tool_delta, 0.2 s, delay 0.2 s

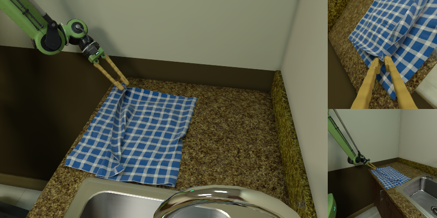R -153 595 968, 65 70 -29, -68 38 -62, 7. Camera 1555, 0 59 81, 100 0 0

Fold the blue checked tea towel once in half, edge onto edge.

R476509505499499500498
